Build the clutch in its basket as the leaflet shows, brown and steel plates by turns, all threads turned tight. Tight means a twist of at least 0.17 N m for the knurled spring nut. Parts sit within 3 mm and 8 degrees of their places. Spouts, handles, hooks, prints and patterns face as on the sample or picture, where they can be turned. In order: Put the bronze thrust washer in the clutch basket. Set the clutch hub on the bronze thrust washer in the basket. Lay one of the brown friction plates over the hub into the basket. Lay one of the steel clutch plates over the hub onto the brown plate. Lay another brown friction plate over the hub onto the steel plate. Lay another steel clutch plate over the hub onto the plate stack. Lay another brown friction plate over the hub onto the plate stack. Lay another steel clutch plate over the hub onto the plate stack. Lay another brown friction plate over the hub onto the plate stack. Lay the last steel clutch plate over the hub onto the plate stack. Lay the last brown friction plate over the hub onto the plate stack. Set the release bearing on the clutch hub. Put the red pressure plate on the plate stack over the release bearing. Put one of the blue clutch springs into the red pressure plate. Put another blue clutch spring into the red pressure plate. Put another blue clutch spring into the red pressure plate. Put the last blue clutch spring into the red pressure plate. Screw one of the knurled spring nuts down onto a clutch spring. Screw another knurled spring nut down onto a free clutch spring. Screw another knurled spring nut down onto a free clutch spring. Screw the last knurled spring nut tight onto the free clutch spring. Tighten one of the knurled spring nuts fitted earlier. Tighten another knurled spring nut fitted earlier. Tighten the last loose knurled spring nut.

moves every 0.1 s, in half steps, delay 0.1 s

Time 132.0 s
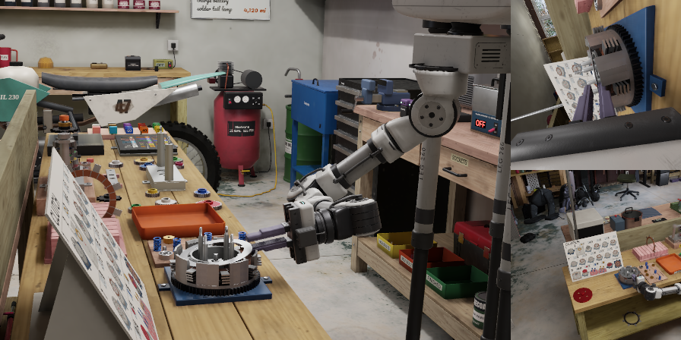C513 R500609576405518476517598504004e537612678

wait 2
R502498502
R504498501
R511498504
R517496505
R524490509
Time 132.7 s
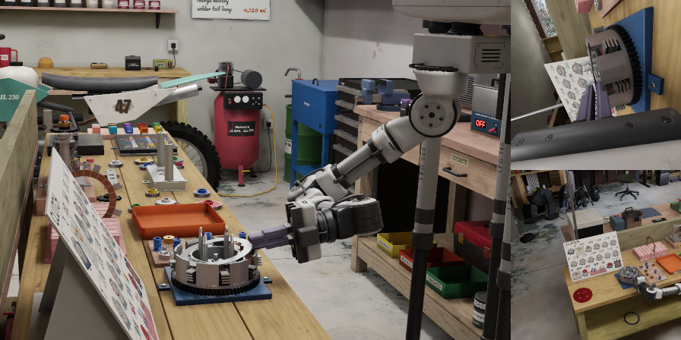C513 R501608577405518476517598504004e537612678

R528480517
R519466531496502499500
R503456542491504496512
R478462551482506493500
R460474553474508491500
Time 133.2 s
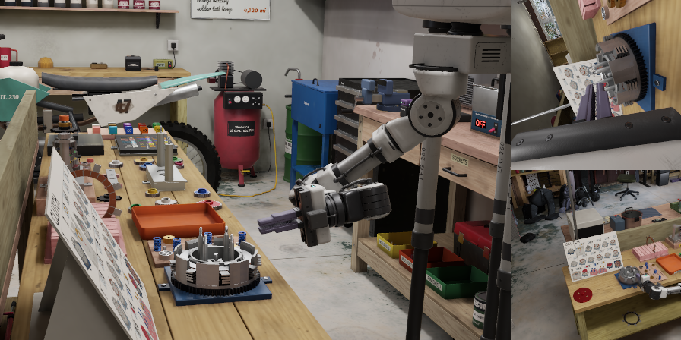C513 R505601584405519477519598499004e538612681

R446484554467510488500
R443490552465512487500e532512547
R441492553465512487500
R441494553465512487500
R439494553463512487500
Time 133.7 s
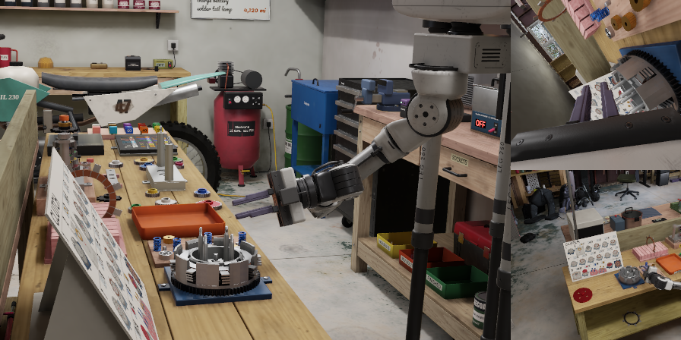C513 R491597597405522480528591469016e545614693

R441494551463512487500
R443492550465510487500
R443492552465510487500
R441494553465512487500e521510514
R441494553463512487500
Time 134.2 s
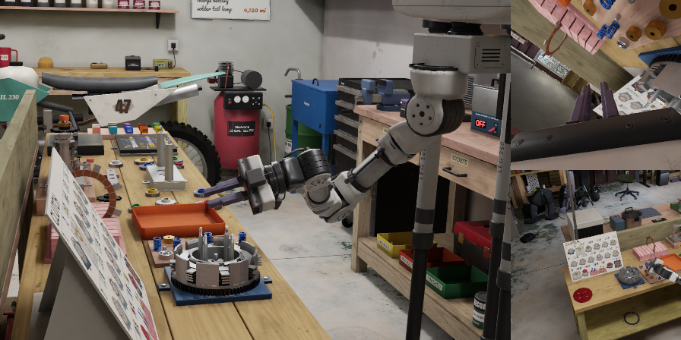C513 R476596610406528481533573440016e554619699

R443492550463512487500
R441492553465512487500
R441492551465510487500
R443492550465510487500
R443492550463512487500e496496503
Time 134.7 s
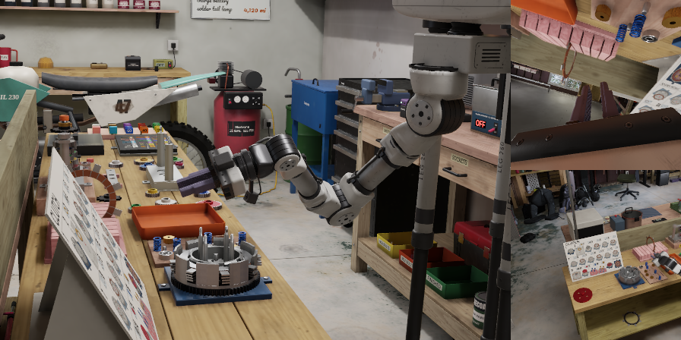C513 R461594623407533481533545417016e557621700

R443492550465512487500
R441492551465510487500
R443494549465510487500
R442496545467510488500
R443500538471510490500
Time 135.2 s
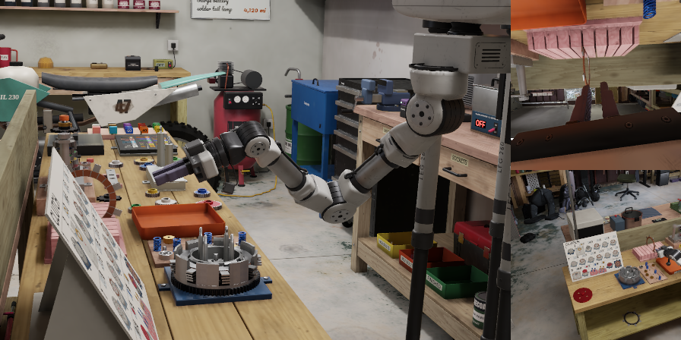C513 R446593636410538479528513405016e556619700

R443506522480506494500e478482500
R448512507489504496500
R460512496496502499500
R474510495
R487506498
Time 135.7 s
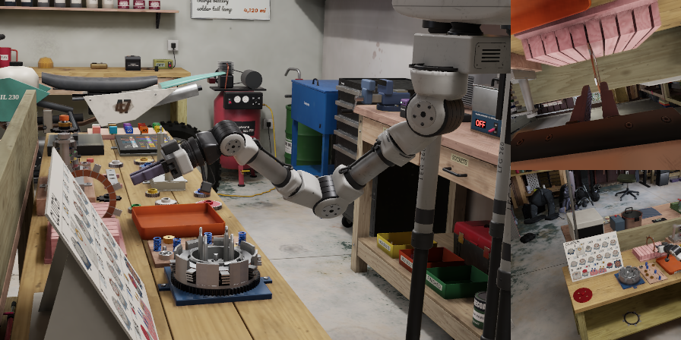C513 R434595639411539478524500403016e550616699

R496502499
hold
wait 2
R498502500
R494504499
R487506497
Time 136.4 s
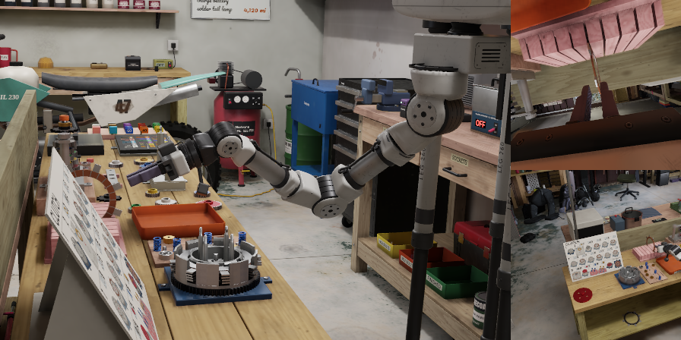C513 R433595639410539478524500403016e550616698

R483506495
R480508494
R480508494
R485506495498498500500
R489504498
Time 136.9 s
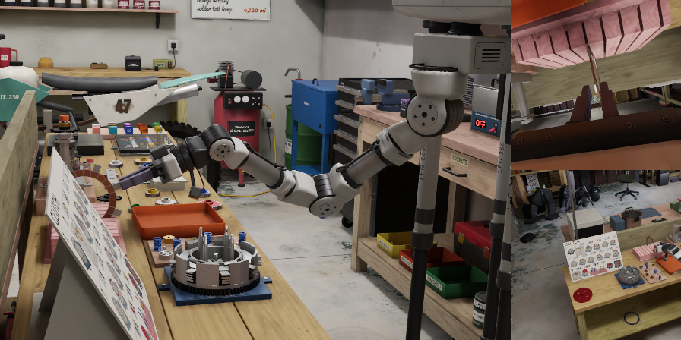C513 R428597637411539478524500403016e547614697

hold
hold
hold
R500500500500500500484
hold
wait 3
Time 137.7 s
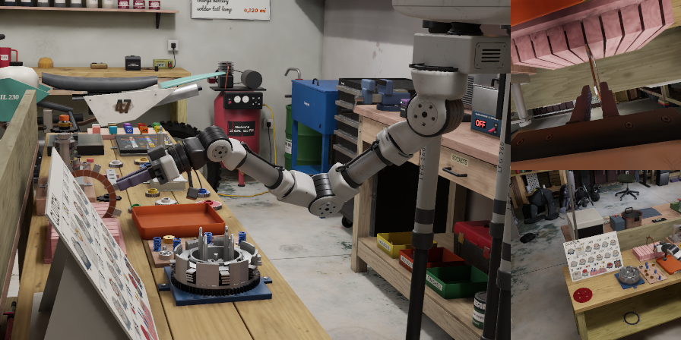C513 R427598637411539477525499403011e547614697

hold
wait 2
R500492500
R500482500
R500458500
R504440497502500502500e476468511
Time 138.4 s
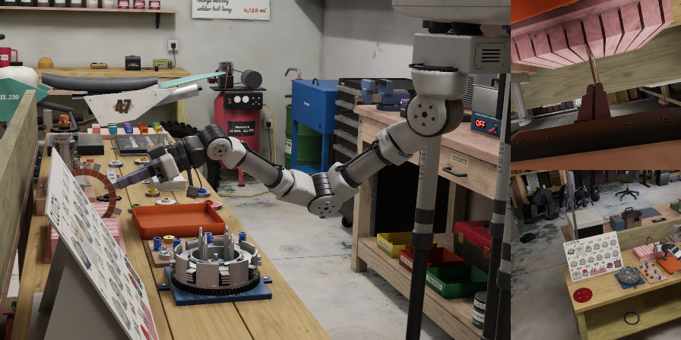C513 R427596637411539477525499403002e546613697

R513436491507500503500e476466513
R525446481511498506500
R542470467521494512500
R556492456529492514500
R563506450536492515500
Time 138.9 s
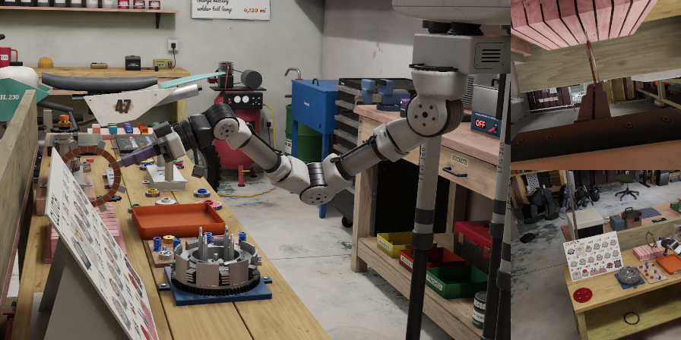C513 R432583634410537479526508404002e542608699

R567510448536492515500e513512502
R567510448536490517500
R567510448536490517500
R567512448536490517500
R569510447536492517500e502502498
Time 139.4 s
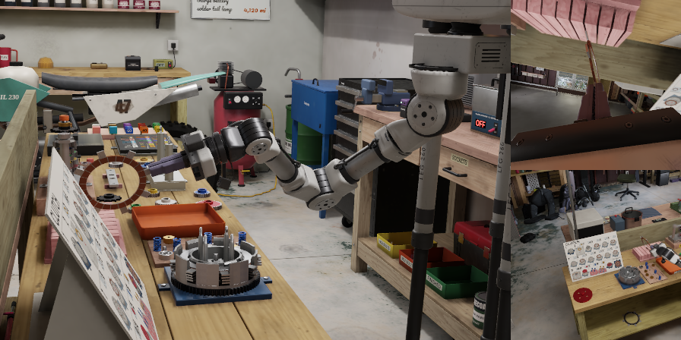C513 R449585621406530482530542414002e545611699

R569510447536492515500
R567510448536492515500
R566512446536490515500
R566510446536490517500e483490489
R568510445536490517500e479484486
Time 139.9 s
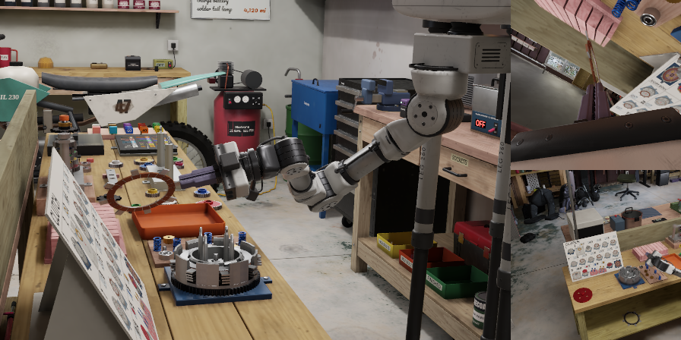C513 R466588608404522484528570434002e545612697

R568510445536490517500e476482480
R568510445536492515500e472482475
R568510445536492515500
R568510445536492515500
R568510445536490517500
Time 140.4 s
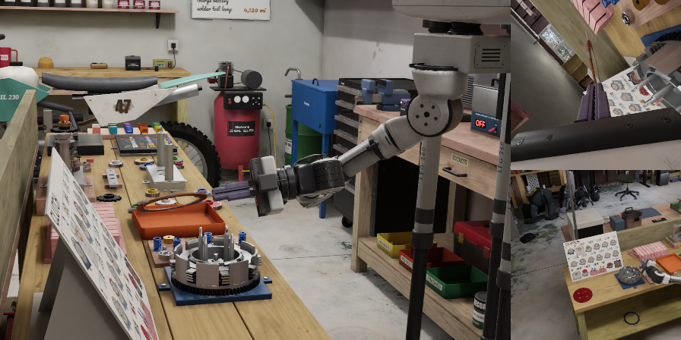C513 R484591594403514482520590462002e538608692

R568510445536490517500
R566510446536492517500
R557514451531492514500e473482448
R547518460527494511500e477484458
R530516476516496507500
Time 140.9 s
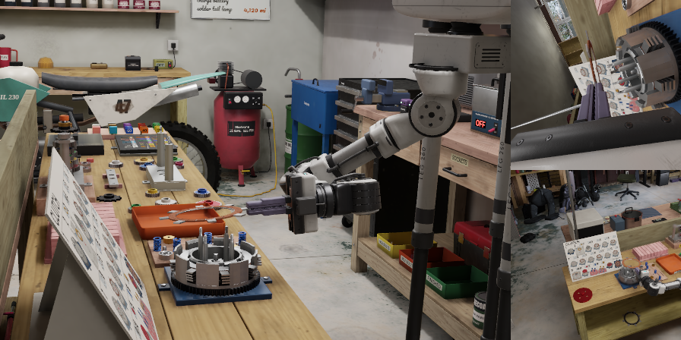C513 R500593580403507477509599493002e531604679

R514512489507498503500
R504508497
hold
R500500500500500502500
hold
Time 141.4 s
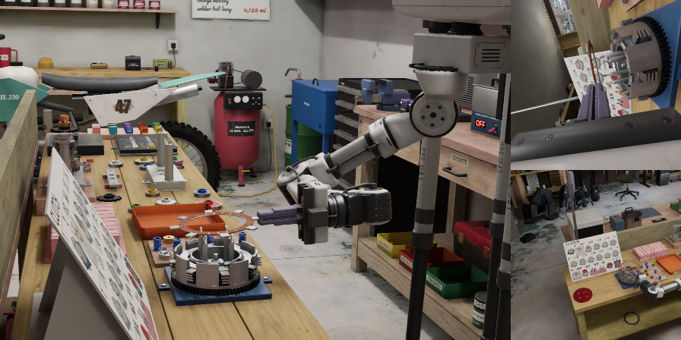C513 R505596577403506476506600501002e530603676

hold
R500508500
R500520500
R500536500
R500548500500498500500
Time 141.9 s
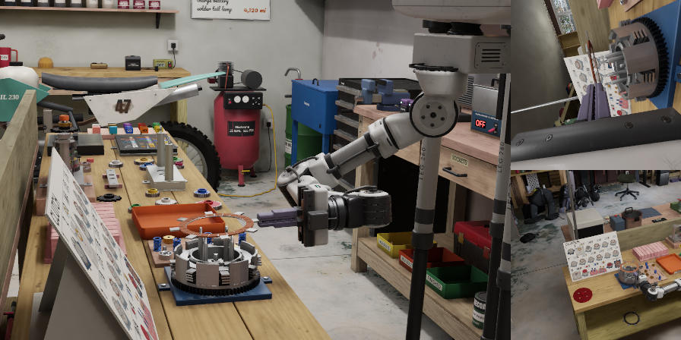C513 R505598577403505476505600501002e530603676

R500548500
R500542502
R500532500
R500526500
R500518500
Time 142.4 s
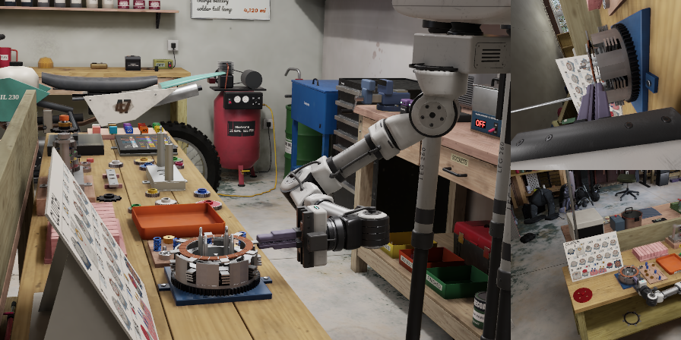C513 R505609577403505475505600501002e533606678

R500510500
R500504500
hold
hold
hold
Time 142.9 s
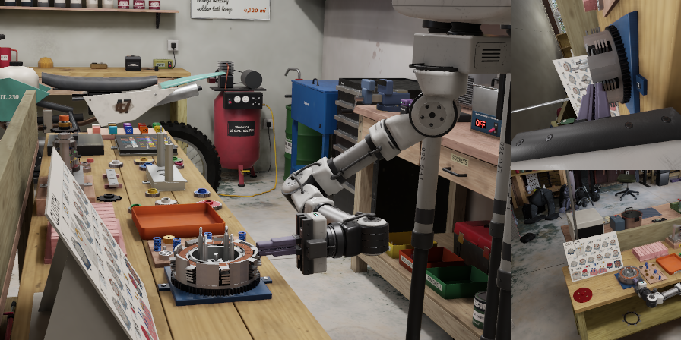C513 R505611577403506475506600501002e533607678

R500500500500500500510
R500500500500500500506
hold
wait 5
R502500502
R509500502
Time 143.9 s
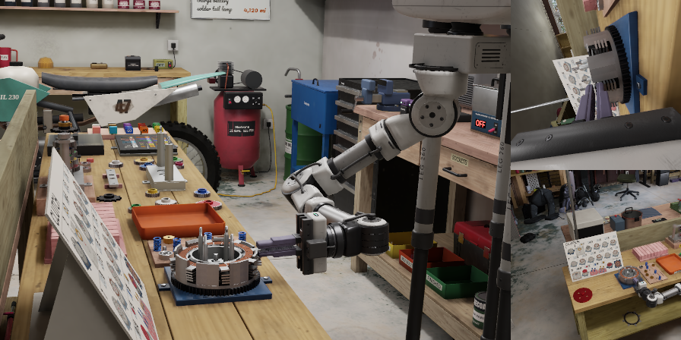C513 R505611577403506475506600501005e533607678

R519498504
R528492509
R531472514
R528450517e514516507
R516426519e512512508
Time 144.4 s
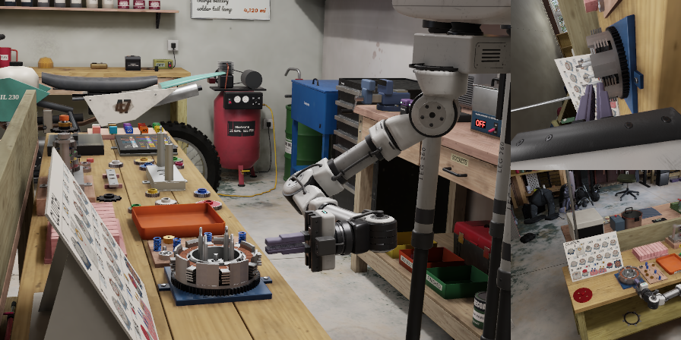C513 R510609579403506475506600501005e534608678

R502418522501500496537e512512508
R482436522503500487500e506504509
R465468519507500476500e508506511
R455494517508500468500e506502511
R448510517509500463500
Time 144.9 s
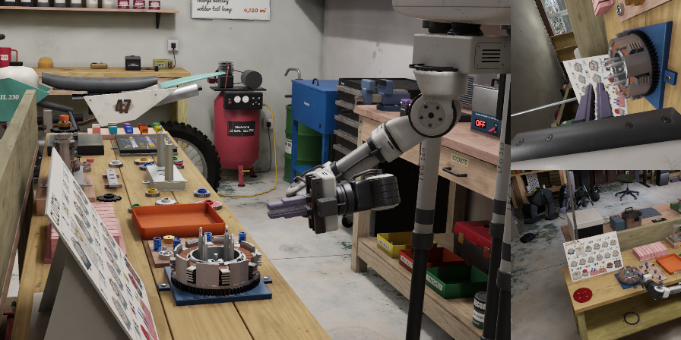C513 R508594584404515475515599504012e537610681

R446518517510500461500
R446518517510500461500
R448518517510500461500
R448518517510500461500
R450516516510500461500
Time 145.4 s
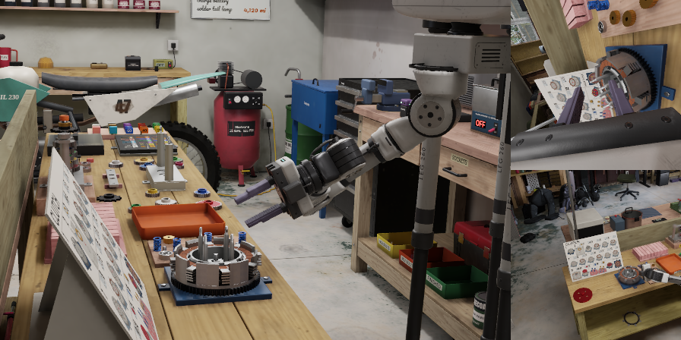C513 R495598588415548478546588512042e537610682

R450516516508500462500
R451516518508500462500
R451516518510500461500
R451514518510500461500
R452514516510500461500e470460484
